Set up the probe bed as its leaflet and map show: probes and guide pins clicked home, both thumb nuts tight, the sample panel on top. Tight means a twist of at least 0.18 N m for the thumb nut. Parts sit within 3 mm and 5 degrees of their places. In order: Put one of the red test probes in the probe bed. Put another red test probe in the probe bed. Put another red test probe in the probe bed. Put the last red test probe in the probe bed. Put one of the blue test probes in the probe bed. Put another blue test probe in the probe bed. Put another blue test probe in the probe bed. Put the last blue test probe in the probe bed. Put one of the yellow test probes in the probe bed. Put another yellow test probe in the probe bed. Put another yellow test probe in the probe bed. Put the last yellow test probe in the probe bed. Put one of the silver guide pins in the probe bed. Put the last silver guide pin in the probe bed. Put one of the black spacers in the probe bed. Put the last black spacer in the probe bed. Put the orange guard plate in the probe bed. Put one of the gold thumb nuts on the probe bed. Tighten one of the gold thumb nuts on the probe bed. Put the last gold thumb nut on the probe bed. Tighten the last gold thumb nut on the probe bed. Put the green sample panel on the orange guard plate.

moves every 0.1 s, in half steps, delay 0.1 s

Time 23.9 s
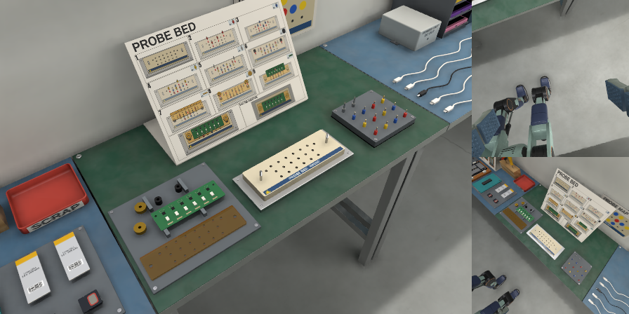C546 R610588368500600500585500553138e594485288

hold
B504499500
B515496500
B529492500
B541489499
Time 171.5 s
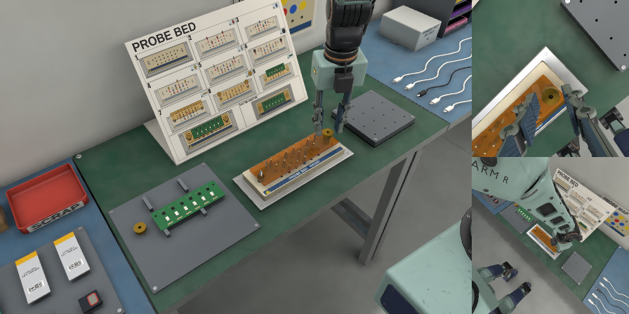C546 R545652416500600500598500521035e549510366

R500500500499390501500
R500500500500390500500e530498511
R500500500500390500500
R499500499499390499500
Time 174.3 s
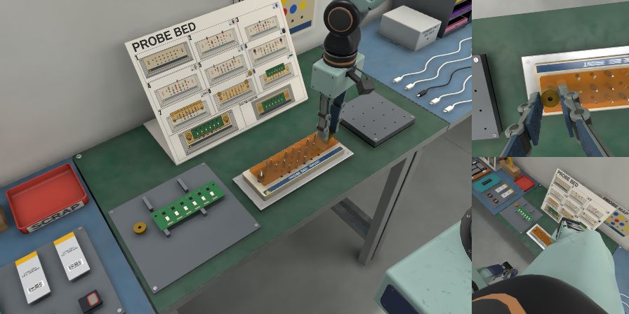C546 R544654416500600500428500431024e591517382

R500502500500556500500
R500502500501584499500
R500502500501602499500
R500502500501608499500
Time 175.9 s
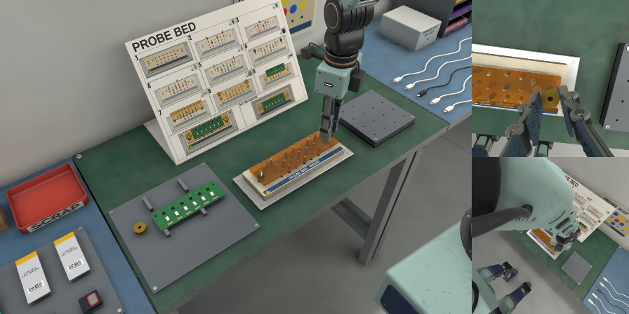C546 R545654416500600500562500579024e562510372

R499502501501610499500
R499502501500608500500
R499502501500610500500
R499502501501610499500
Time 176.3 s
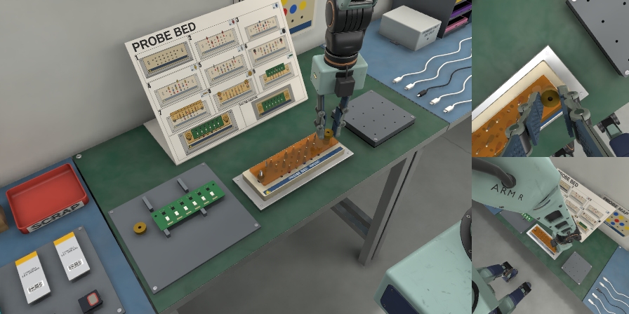C546 R545654416500600500600500507024e554510369

R499502501501610499500
R499502501501608499500
R500502503501610499500
R500502503501610499500e452516481
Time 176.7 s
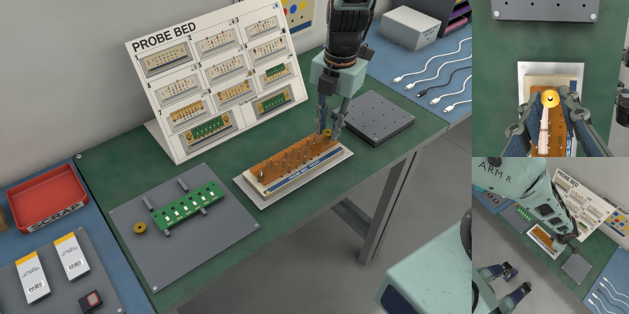C546 R545654416500600500572500431024e545512366

R501502501501610499500
R501502501501608499500
R501502501500608500500
R500502500500610500500
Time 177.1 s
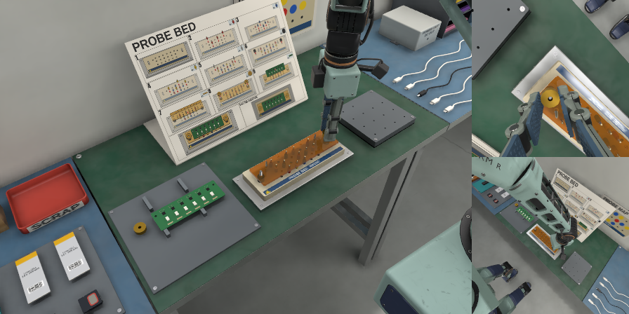C546 R545654416499600500496500400024e536515362

R500502500500604497500
R500502500500580497500
R500502500501554499500
R500502500500528500500
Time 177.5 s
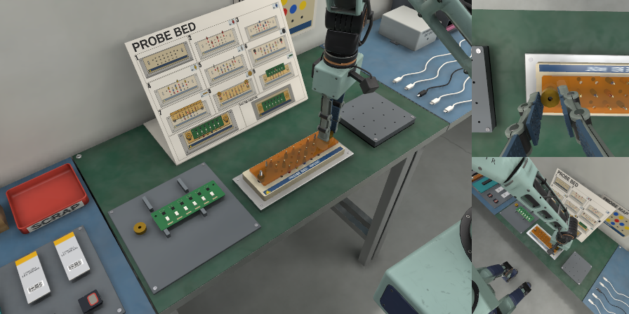C546 R545654416500600500434500425024e529520359

hold
hold
R500502500500500500514
R500502500500500500510
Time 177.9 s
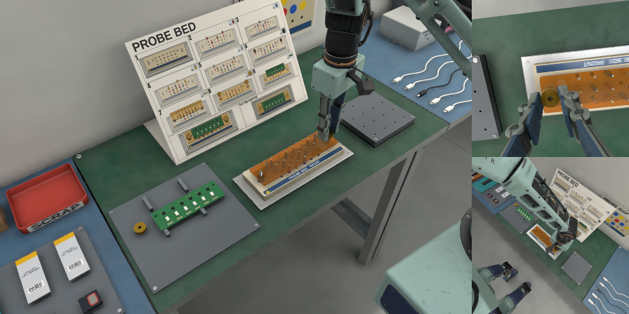C546 R545654416500600500428500431024e528520359

hold
hold
R500498500500494500500
R500496500500470500500
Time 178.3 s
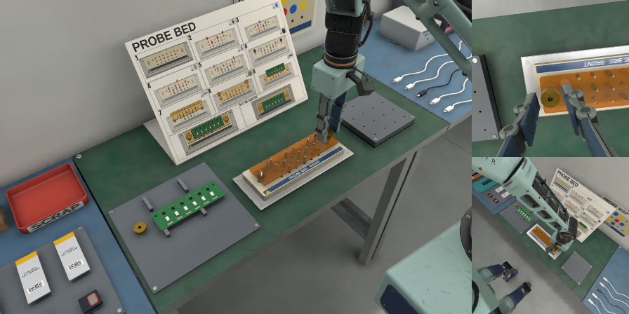C546 R545655416500600500428500430035e528520359

R500494500500442500500
R500492500500416500500
R500492500500396500500e530478509
R501490499500392500500
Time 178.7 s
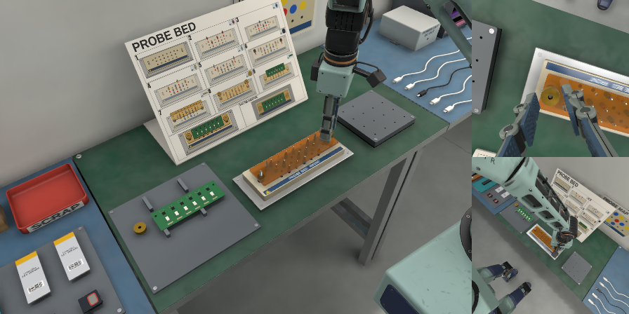C546 R545653416500600500471500404035e532517360

R500492500500388500500
R500494500500386500500
R500498500500388500500
R500500500497388500500
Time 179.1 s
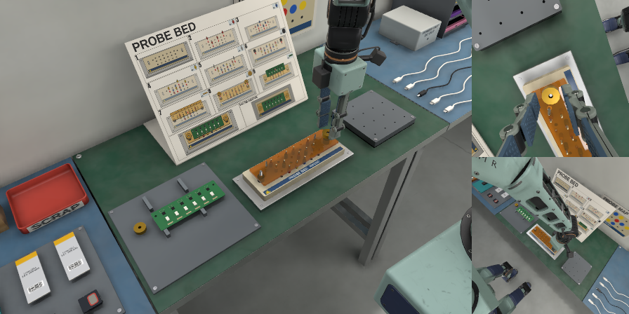C546 R545652416500600501554501416035e540512362

R500500500497390500500
R500500500500390500500
R500500500500390500500
R500500500499388501500
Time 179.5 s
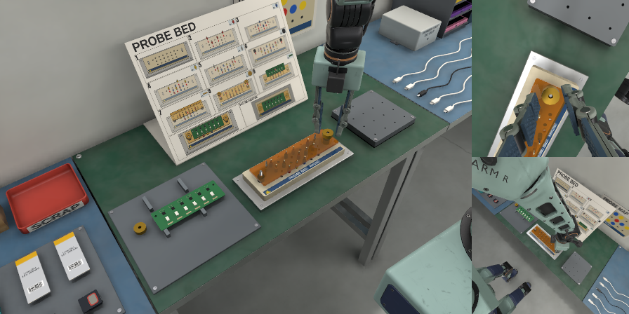C546 R545652416500600500599500484035e549510365

R501500501499386501500
R500500500500386500500
R499500499500388500500
R500504500500390500500
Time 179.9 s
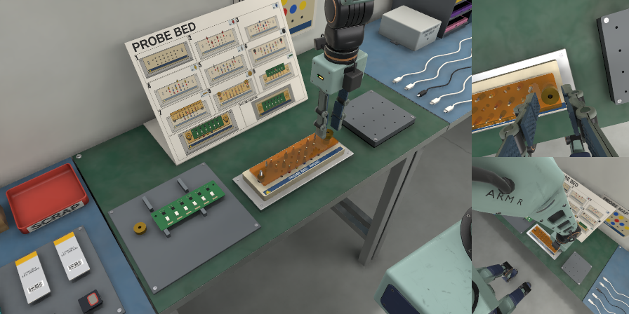C546 R544652416500600500576500565035e557508369

R501508501500390500500
R500510500497390500500
R500508500497388500500
R500508500500388500500
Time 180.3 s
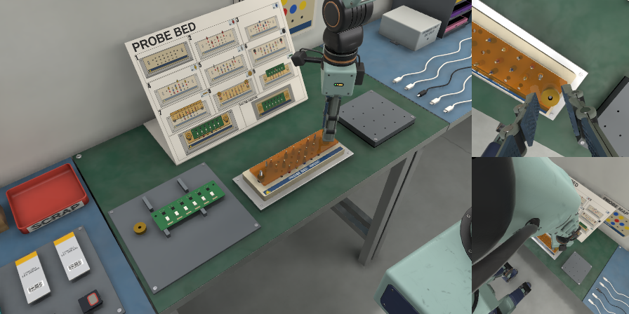C546 R544653416500600500501500600035e566509373

R500506497500392500500
R499504499500418500500
R500500500499444501482
R500500500499474501500
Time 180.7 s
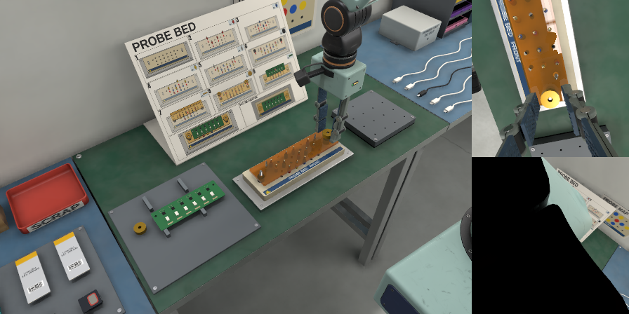C546 R544654416500600500435500576035e573511376

hold
R500500500500500500500
hold
hold
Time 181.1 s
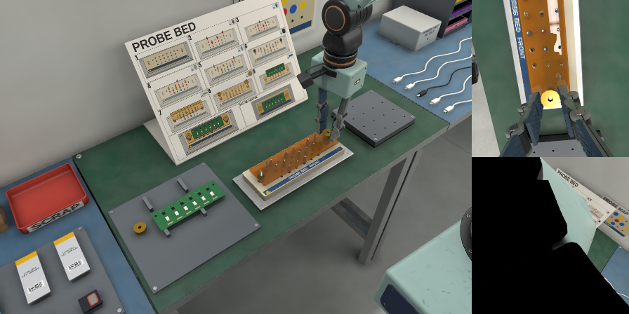C546 R545654416500600499430500572025e575511377

R500500500500506500500
R500500500500528500500
R500500500500556500500e471494490
R500500500501584499500
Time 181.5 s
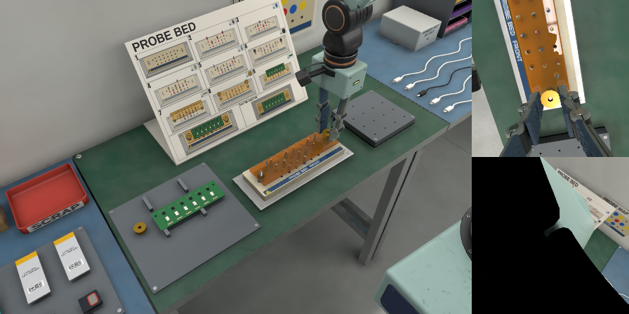C546 R545654416500600499442500581024e574511376

R500500500501604499500
R500500500501610499500
R500500500501610499500
R500500500501612499500
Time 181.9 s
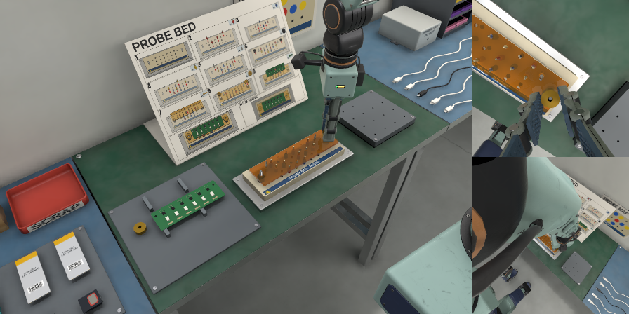C546 R545654416500600500516501599024e565510374

R500500500501612499500
R500500500501610499500
R500500500501610499500
R500500500501612499500
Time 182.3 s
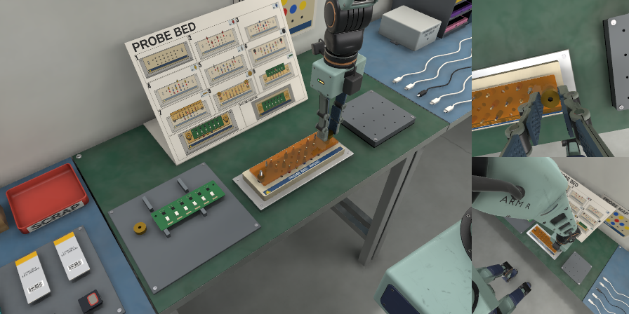C546 R545654416500600499585501553024e557510371

R500500500501614499500
R500500500501614499500
R500500500501610499500
R500500500501612499500
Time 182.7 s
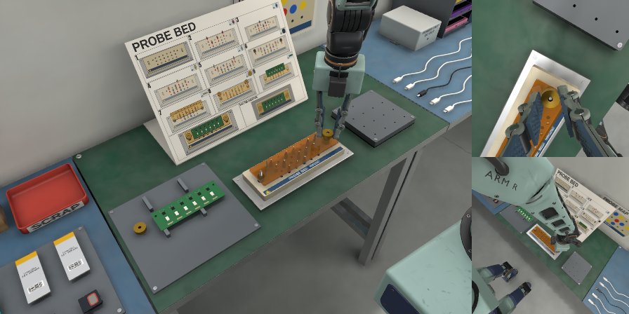C546 R545654416499600500595501469024e549511368

R500500500501610499500
R499500501500610497500
R499500501499610499500
R499500501500612500500
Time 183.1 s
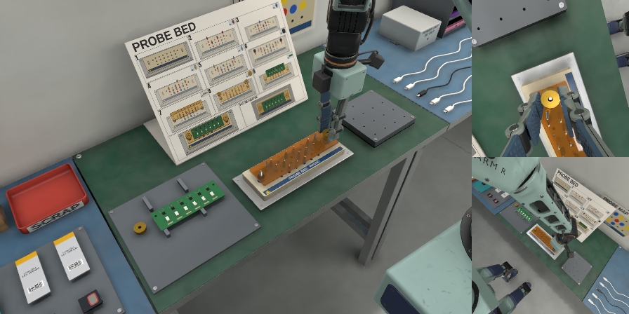C546 R545654416500600500539500408024e540514364

R500500500501612499500
R499500501501610499500
R499500501501608499500e455526481
R499500501501582499500
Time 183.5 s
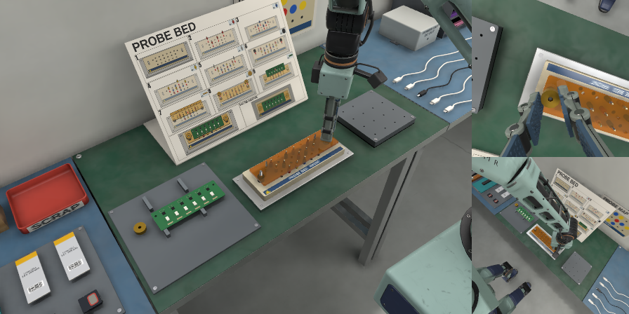C546 R545654416500600500457500410024e532518361

R499500501501554499500
R499500501500528500500
hold
hold
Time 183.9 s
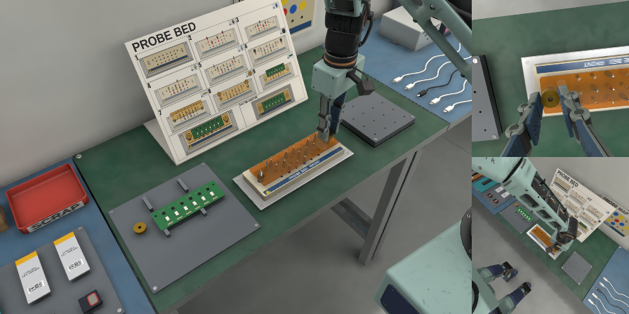C546 R545654416500600500428500431024e526521358

R499500501500498500515
R499500501500498500510
hold
hold
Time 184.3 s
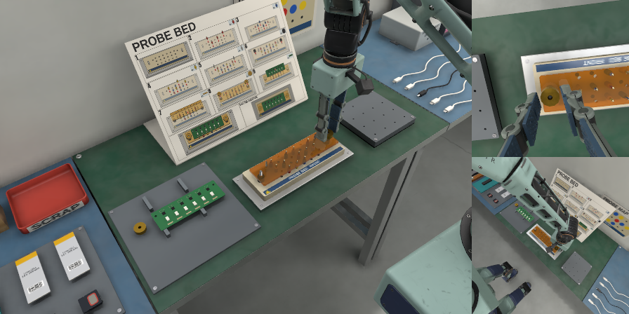C546 R545654416500600500428500431035e526521358

R501500499500494500500
R501498499500470500500
R501496499500442500500
R501492499500416500500
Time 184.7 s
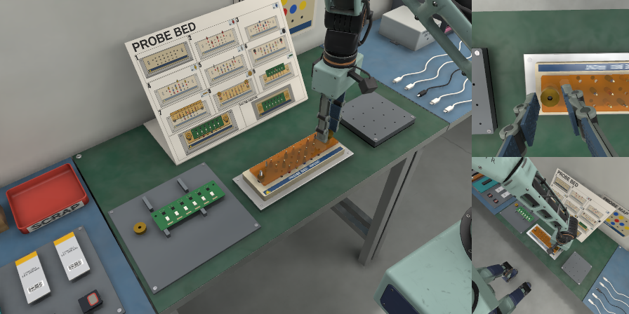C546 R545654416500600500440500420035e527520359

R500490500500398500500
R500490500500390500500
R500490500500386500500
R500494500499388501500
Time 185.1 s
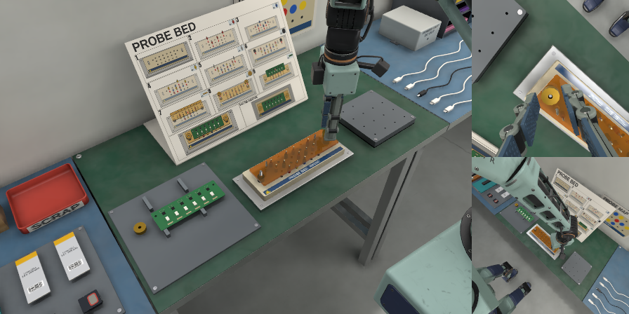C546 R545652416500600500514500401035e535515361

R500498500499390501500
R500500500500388500500
R500500500500386500500
R500500500500390500500
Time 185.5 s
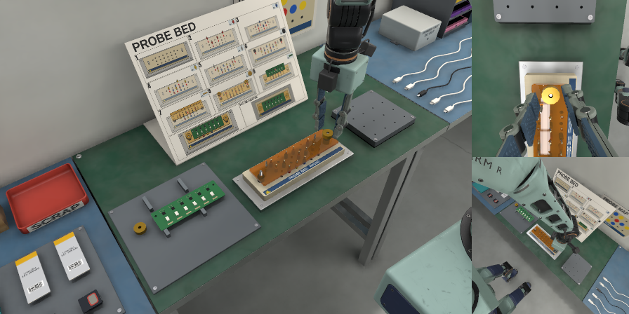C546 R545652416500600500584500445035e544511364

R501500501500390500500
R500500500499390499500e532496513
R500500500497388500500
R500500500499386501500
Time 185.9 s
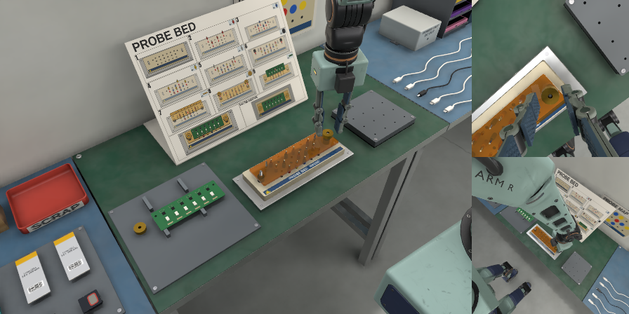C546 R545652416500600500596500527035e552509367

R501500501500390500500
R500504500500388500500
R499508499500386500500
R500510500499388501500
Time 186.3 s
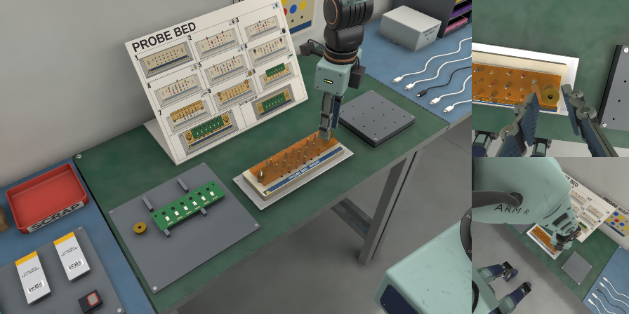C546 R545652416500600500542500591035e561509370

R500508500499390501500
R500508500500388500500
R500506500500392500500
R500504500500418500500e522506509
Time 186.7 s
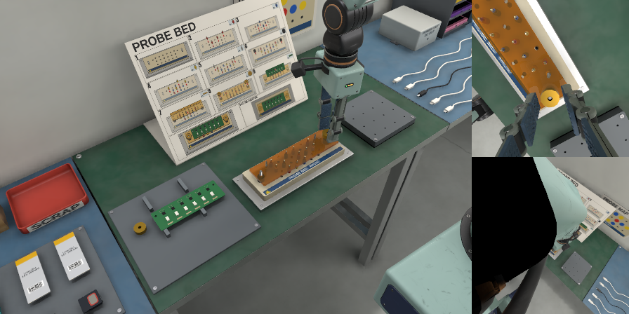C546 R544654416500600500459500591034e569510375

R500500500500446500483
R499500499500474500500
R500500500
R500500500500500500500
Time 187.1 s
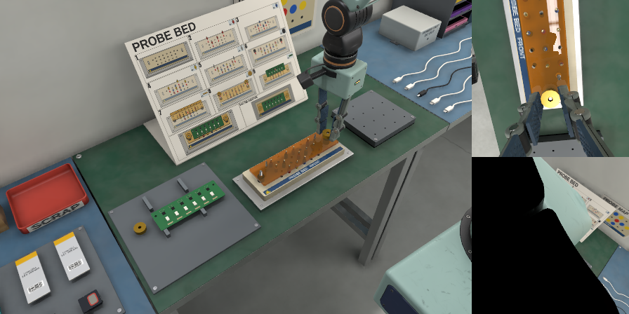C546 R544654416500600500430500572025e573511376

hold
R500500500500500500492
R500500500500506500500
R500500500500530500500
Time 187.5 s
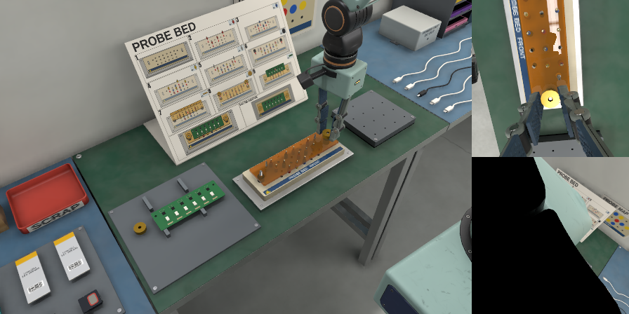C546 R544654416500600500430500572024e573511376

R500500500500558500500
R500500500500584500500
R500500500500602500500
R500500500501610499500
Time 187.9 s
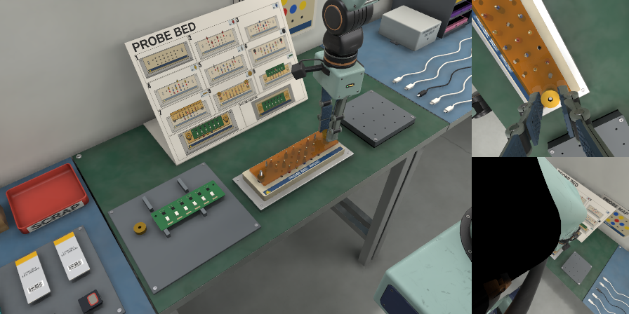C546 R545654416500600500473500596024e569510375

R500500500501614499500
R500500500501612499500
R500500500500610500500
R500500500501612499500
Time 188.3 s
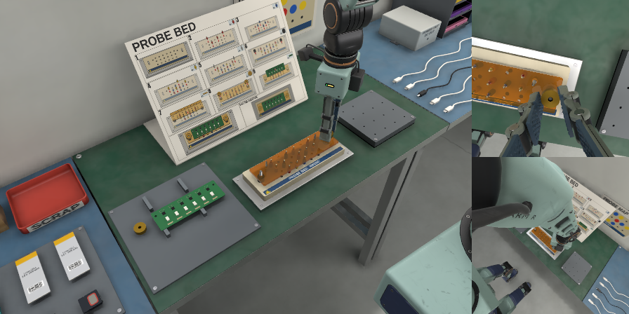C546 R545654416500600500555500583024e561510372

R500500500501612499500
R500500500501610499500
R500500500501610499500
R500500500501610499500e454508482
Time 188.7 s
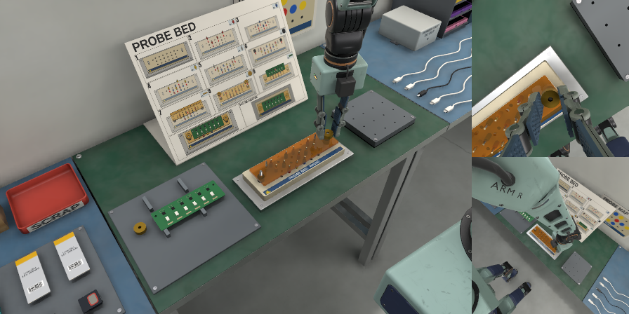C546 R545654416500600500599500512024e553511369

R500500500501610499500
R500500500501610499500
R500500500500610500500
R500500500500614500500
